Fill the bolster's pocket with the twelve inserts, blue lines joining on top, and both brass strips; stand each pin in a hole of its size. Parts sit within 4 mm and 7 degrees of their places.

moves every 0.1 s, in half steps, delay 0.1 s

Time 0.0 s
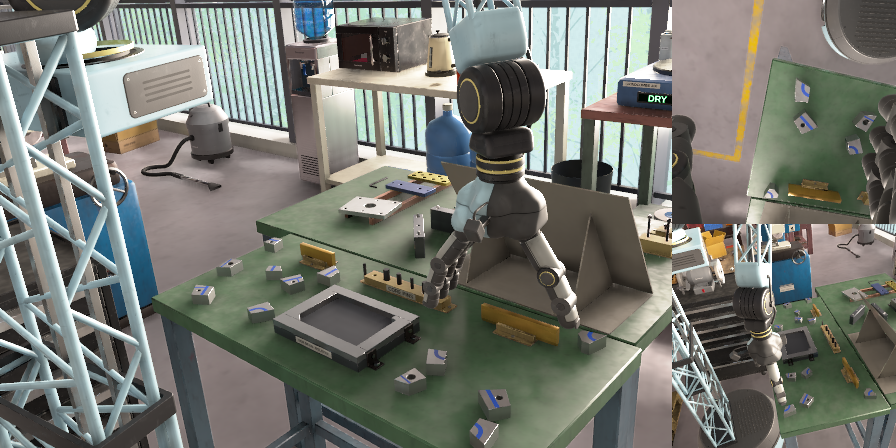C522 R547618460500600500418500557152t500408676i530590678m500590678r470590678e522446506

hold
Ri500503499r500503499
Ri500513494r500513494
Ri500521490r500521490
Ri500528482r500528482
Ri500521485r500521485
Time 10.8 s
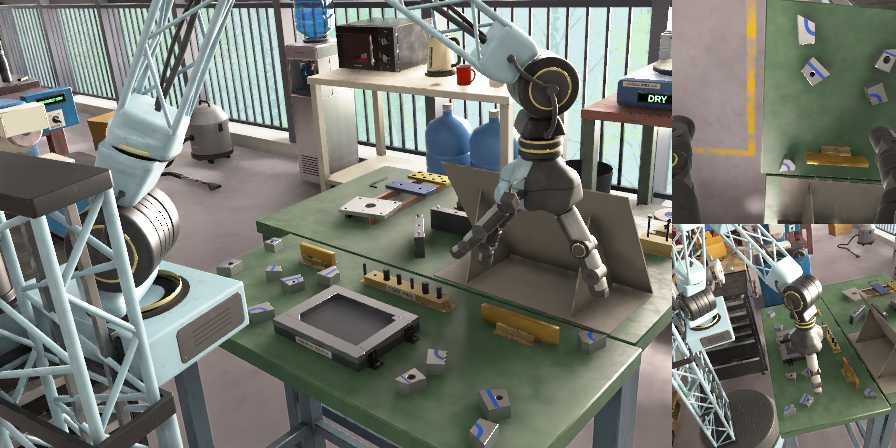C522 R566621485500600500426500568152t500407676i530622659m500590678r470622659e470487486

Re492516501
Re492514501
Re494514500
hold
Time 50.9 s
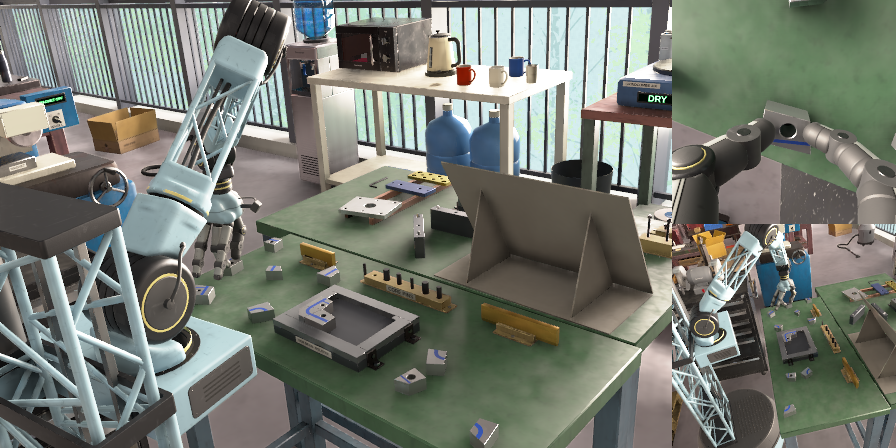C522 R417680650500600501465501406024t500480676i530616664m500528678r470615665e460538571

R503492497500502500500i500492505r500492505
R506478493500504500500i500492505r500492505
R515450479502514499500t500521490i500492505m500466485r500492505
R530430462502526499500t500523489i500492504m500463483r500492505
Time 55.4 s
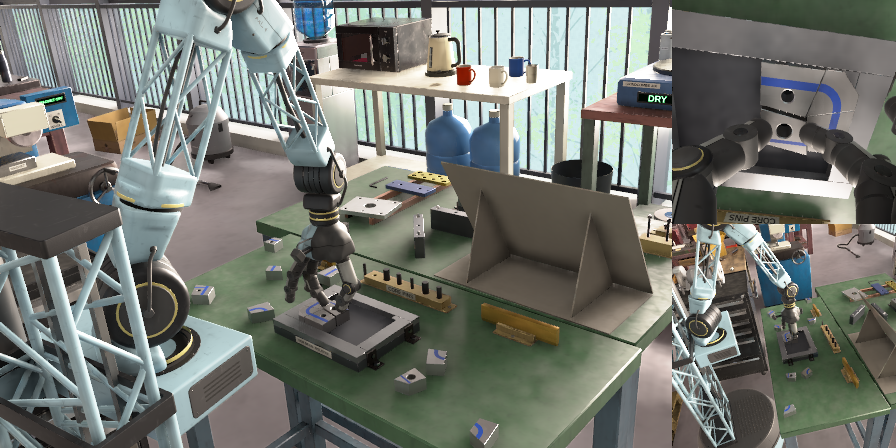C522 R483674571500600498423501563024t500477677i530595676m500524678r470594676e455507518

R496496500
R490500502m500491496
R488500503501498502500m500497499
R490500502
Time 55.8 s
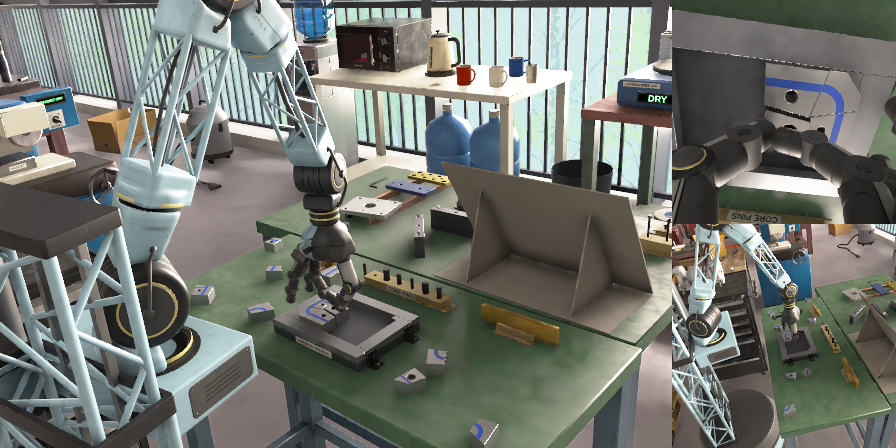C522 R483674570500600498423501564000t500481676i530595676m500499667r470594676e455507517

Rm500496499
hold
R498500501500500500500
Rm500496498
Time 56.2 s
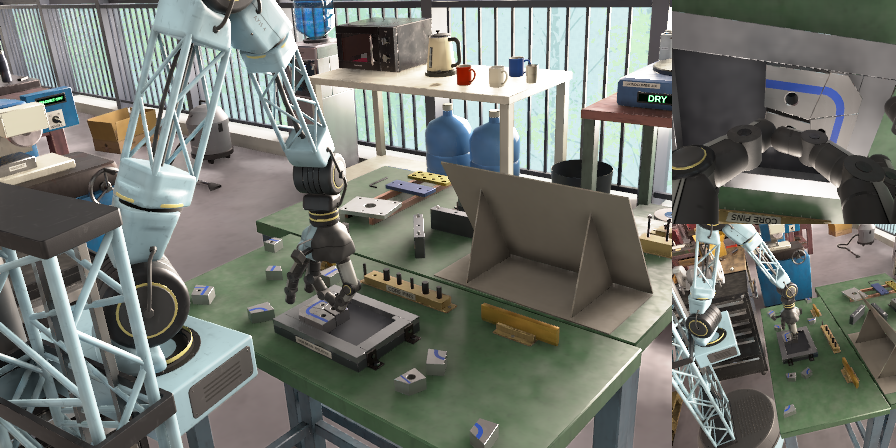C522 R483674570500600498423501563000t500482675i530595676m500499668r470594676e455507518

Rt500520490
Rm500496497
Rt500519490
Rm500496498
Rt500518490m500497498
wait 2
Rt500517491
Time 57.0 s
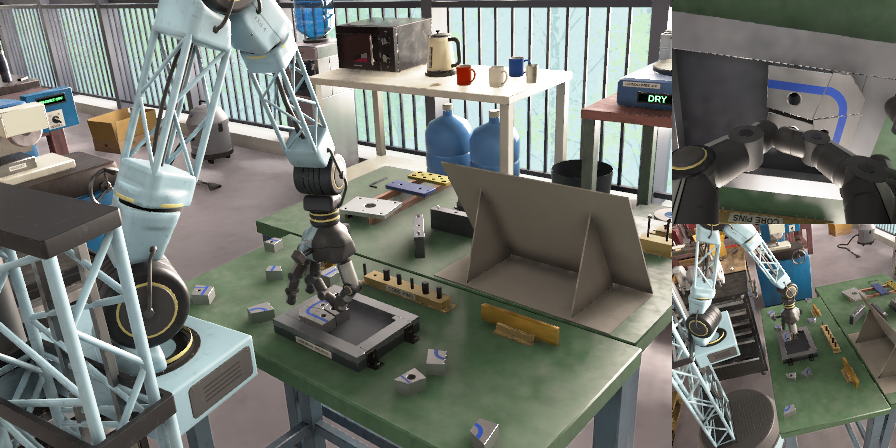C522 R483674569500600498423502563000t500483674i530595676m500501667r470594676e455507518

Rm500497499
Rm500498499
Rt500516491
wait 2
Rm500498499
Rt500516492m500499499
Rt500515492
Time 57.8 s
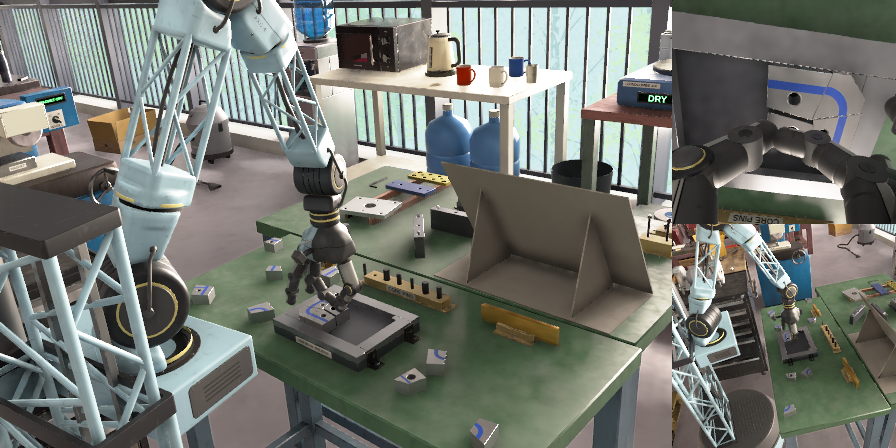C522 R483674569500600498423502563000t500483674i530595676m500501666r470594676e455507518

hold
hold
hold
Rm500499500
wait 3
Rt500514492
hold
Rm500500499
hold
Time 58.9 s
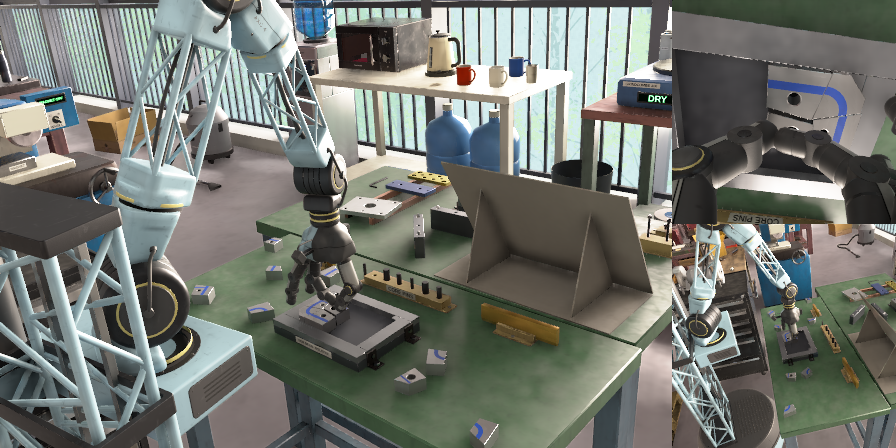C522 R483674569500600498423502563000t500483673i530595676m500501666r470594676e455507518

hold
Rm500500501
hold
hold
Rm500499500
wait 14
Rm500501500
Rm500501500
Rt500509495i500505498m500504502r500505498
R496496502t500498500i500517491m500515508r500516492
Rt500486503i500520488m500525511r500526484
